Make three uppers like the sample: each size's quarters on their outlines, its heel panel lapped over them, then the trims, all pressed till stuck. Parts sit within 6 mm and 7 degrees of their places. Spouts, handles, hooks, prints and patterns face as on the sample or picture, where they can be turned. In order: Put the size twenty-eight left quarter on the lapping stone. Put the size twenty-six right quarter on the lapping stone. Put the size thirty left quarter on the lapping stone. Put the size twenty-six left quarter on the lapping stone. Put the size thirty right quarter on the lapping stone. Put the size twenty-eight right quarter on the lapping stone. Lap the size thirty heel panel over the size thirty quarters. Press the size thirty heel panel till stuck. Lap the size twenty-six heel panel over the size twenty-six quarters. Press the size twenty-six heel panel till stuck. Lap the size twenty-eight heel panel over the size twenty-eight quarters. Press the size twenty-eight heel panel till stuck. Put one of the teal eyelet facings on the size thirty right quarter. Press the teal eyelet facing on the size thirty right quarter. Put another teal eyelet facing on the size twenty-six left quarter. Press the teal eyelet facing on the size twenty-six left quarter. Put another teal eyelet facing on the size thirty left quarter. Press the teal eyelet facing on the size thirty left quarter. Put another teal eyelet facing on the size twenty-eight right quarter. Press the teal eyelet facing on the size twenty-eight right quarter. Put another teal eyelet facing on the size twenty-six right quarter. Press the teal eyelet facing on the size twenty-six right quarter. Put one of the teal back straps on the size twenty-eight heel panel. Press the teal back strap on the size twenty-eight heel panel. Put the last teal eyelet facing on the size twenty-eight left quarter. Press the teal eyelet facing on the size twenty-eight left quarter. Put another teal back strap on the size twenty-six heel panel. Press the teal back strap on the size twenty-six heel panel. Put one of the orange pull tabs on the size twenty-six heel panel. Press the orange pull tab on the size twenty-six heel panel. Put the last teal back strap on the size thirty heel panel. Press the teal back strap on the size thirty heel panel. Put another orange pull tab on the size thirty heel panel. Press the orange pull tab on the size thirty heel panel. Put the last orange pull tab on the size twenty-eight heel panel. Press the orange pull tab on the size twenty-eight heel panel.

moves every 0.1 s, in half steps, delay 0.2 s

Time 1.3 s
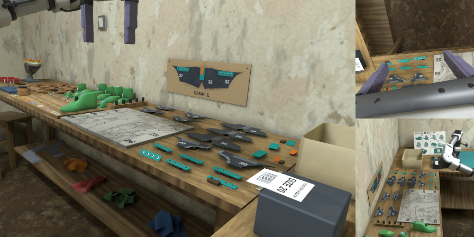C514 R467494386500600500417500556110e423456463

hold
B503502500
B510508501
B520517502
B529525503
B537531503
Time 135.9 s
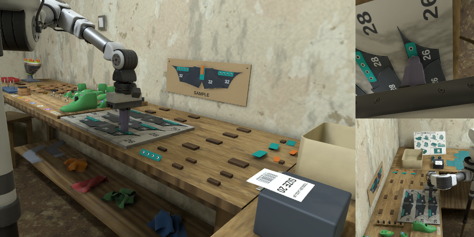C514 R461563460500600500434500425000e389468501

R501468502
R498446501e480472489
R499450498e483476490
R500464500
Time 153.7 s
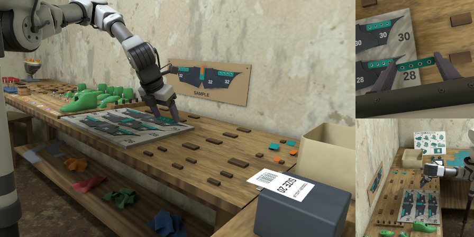C514 R498550465531586541578501438075e418463499

R483502604486502510500
R469502600485500512500
R451502592485500514500
R434502583483502515500
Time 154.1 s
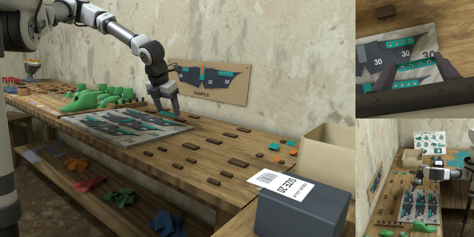C514 R496551487525592531577500437075e401462500

R417502567483502513500
R407502553485502512500
R399502538485502512500
R394502529485500512500
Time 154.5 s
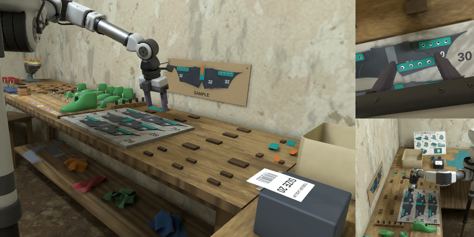C514 R483551503516597520577500436075e389462499

R391502526485500512500
R391502526487502514500
R397510524487502512500
R406522522487500512500
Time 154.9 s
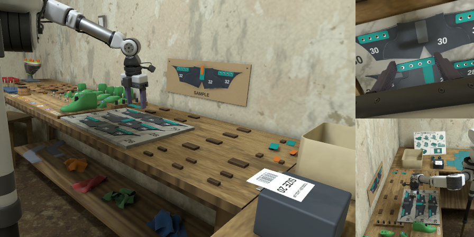C514 R460552510508599509576500436075e371462494

R440534515492500508500
R472538506
R492526502
R498510501500500500500
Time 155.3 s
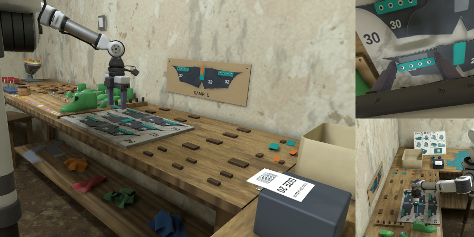C514 R442556514501600500576500435075e361463490

hold
hold
R502508499500504500500
R502518499500506500500
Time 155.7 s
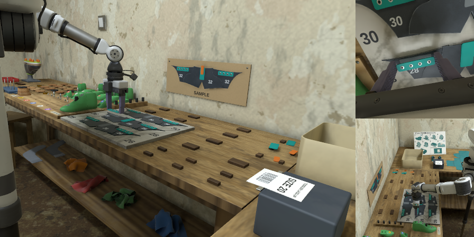C514 R440559515500600500576500435075e360465490

R502518499
R502512499
R500506500
R500502500500500500510
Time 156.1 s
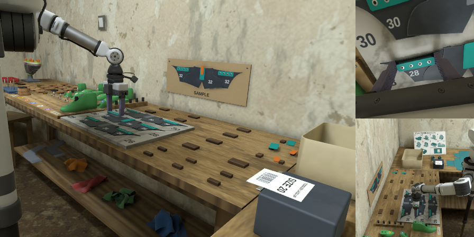C514 R441562514500600500574500433075e361467491

R500500500500500500505
hold
hold
hold
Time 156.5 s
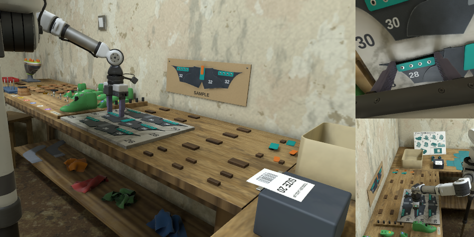C514 R441563514500600500574500433080e361467491

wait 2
R500494500
R500490500
R495490495
R492494492
